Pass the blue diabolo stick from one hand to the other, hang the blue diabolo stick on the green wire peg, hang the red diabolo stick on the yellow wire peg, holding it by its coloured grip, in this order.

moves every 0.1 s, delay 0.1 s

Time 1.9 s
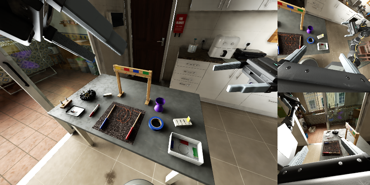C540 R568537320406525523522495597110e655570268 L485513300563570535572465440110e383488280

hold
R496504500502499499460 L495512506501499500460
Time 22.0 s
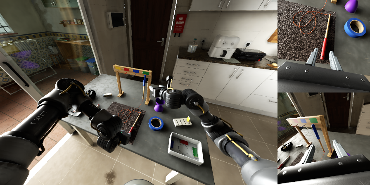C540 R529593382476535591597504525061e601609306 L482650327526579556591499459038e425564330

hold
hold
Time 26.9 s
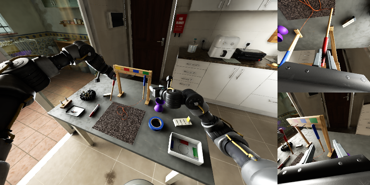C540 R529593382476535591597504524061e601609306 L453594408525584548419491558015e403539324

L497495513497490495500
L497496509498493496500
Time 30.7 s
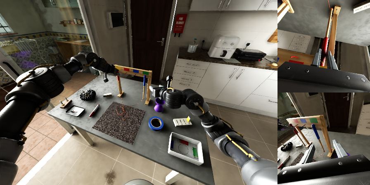C540 R529593382476535591597504525061e601609306 L456597428531569565409501542026e409549327

hold
hold
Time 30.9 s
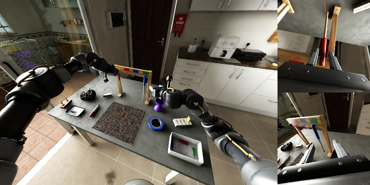C540 R529593382476535591597504525061e601609306 L456597428531569565409501542033e409549327

L496497493
L490494481
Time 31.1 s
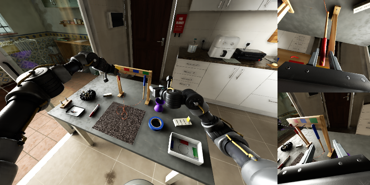C540 R529593382476535591597504525061e601609306 L456597428531569565409501542033e409549327

L479490470e457496483
L470489464e451494478
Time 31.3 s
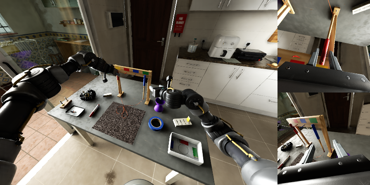C540 R529593381476535591597504525061e600609306 L455595424531570565409501542033e404549325

L464489466500500500527
L464492472
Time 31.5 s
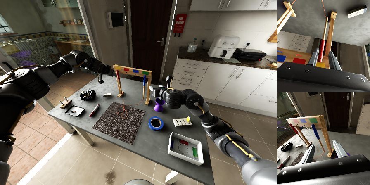C540 R529593382476535591597504525061e601609306 L449593418531569565409501542033e394548321

L467493480
L473495486
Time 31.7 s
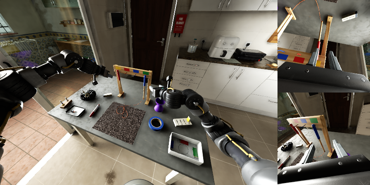C540 R529593382476535591597504525061e601609307 L442591412531569565409501542040e386548316

L481497491
hold
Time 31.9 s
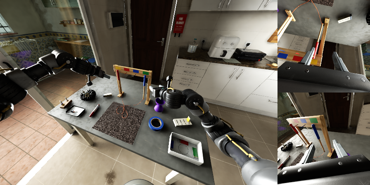C540 R529593382476535591597504525061e601609306 L436590408531569565409501542060e381548312

L498500499
hold
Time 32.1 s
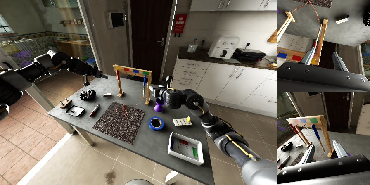C540 R529593382476535591597504525061e601609306 L434590407531569565409501542060e379548311

hold
hold
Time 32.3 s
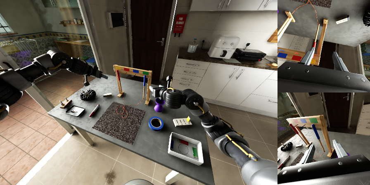C540 R529593382476535591597504525061e601609306 L434590407531569565409501542060e379548311

hold
hold
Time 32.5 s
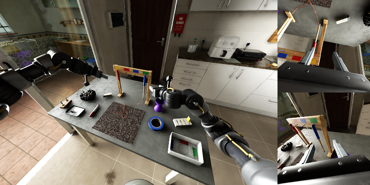C540 R529593382476535591597504525061e601609306 L434590407531569565409501542060e379548311

hold
hold
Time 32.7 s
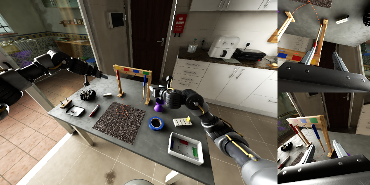C540 R529593382476535591597504525061e601609306 L434590407531569565409501542060e379548311

hold
hold
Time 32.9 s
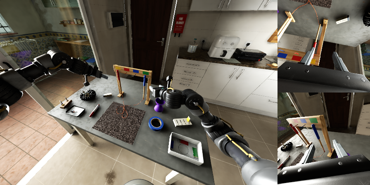C540 R529593382476535591597504525061e601609306 L434590407531569565409501542060e379548311

hold
hold
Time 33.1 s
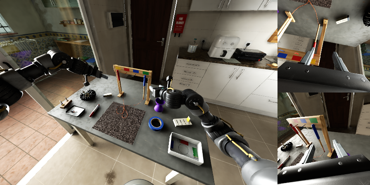C540 R529593382476535591597504525061e601609306 L434590407531569565409501542060e379548311

hold
hold
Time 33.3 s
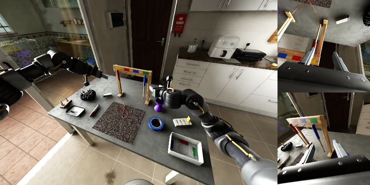C540 R529593382476535591597504525061e601609306 L434590407531569565409501542060e379548311

hold
hold
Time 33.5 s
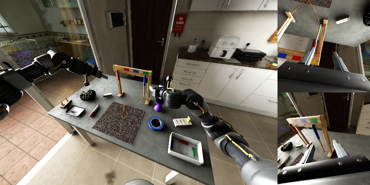C540 R529593382476535591597504525061e601609306 L434590407531569565409501542060e379548311

hold
hold
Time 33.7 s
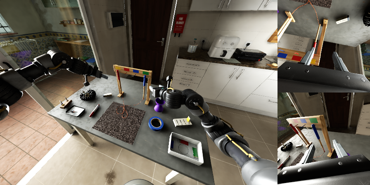C540 R529593382476535591597504525061e601609306 L434590407531569565409501542060e379548311

hold
hold
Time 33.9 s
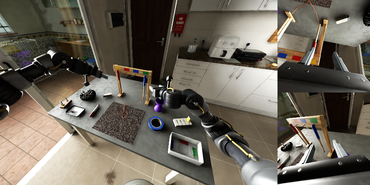C540 R529593382476535591597504525061e601609306 L434590407531569565409501542060e379548311

hold
hold
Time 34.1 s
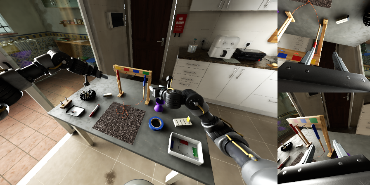C540 R529593382476535591597504525061e601609306 L434590407531569565409501542060e379548311

hold
hold
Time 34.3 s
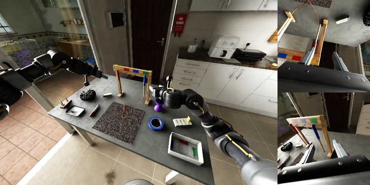C540 R529593382476535591597504525061e601609306 L434590407531569565409501542060e379548311

hold
hold
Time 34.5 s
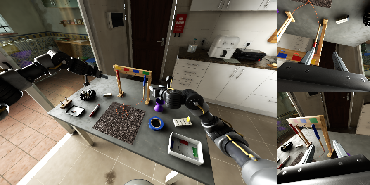C540 R529593382476535591597504525061e601609306 L434590407531569565409501542060e379548311

hold
hold
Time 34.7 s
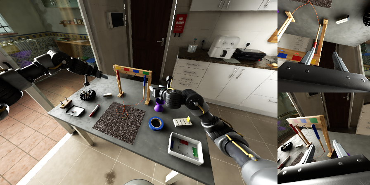C540 R529593382476535591597504525061e601609306 L434590407531569565409501542060e379548311

hold
hold
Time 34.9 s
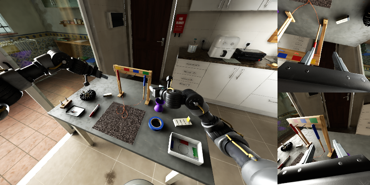C540 R529593382476535591597504525061e601609306 L434590407531569565409501542060e379548311

hold
hold
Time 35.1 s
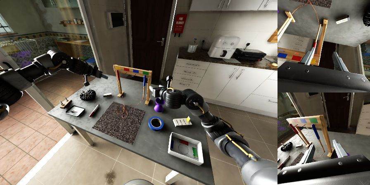C540 R529593382476535591597504525061e601609306 L434590407531569565409501542060e379548311

done
